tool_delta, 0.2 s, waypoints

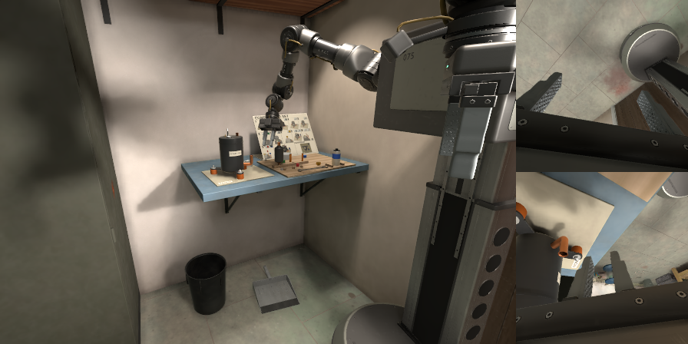R 42 200 1157, -19 89 -42, 91 0 -42, 25. L 248 73 298, 0 100 0, 53 0 85, 110. Base. Camera 356, -1 28 96, 100 3 0

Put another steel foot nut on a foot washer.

R540527501544500586500 L500500500500500500500 B500500500
